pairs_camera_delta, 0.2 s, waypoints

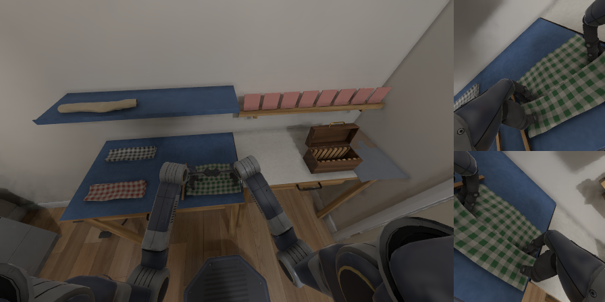R 36 136 708, 1 75 66, -14 -66 74, 26, tips 15 26 126, 25 66 129, 8 68 127, -10 41 60, -22 40 54. L -153 150 696, 2 75 66, 7 66 -75, 26, tips 15 -26 126, 26 -68 128, 5 -66 127, -10 -41 61, -21 -40 54. Base. Head -6 49. Camera 1443, 0 -66 -75

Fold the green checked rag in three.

R: position x=-4 y=-25 z=+17 rotation rx=+11.8 ry=-1.1 rz=+0.9 grip=+42 thumb thumb_x=+0 thumb_y=-21 thumb_z=-1 index index_x=-2 index_y=+23 index_z=-4 middle middle_x=-1 middle_y=+21 middle_z=-2 ring ring_x=+0 ring_y=+0 ring_z=+6 little little_x=+0 little_y=-1 little_z=+5 | L: position x=-3 y=-24 z=+17 rotation rx=+12.2 ry=-0.6 rz=+0.6 grip=+44 thumb thumb_x=+0 thumb_y=+22 thumb_z=-2 index index_x=-3 index_y=-22 index_z=-3 middle middle_x=+1 middle_y=-22 middle_z=-2 ring ring_x=+0 ring_y=+0 ring_z=+6 little little_x=+0 little_y=+1 little_z=+5 | base forward=+0 left=+0 turn_left=+0.0 | head pan=-0.1 tilt=+0.0
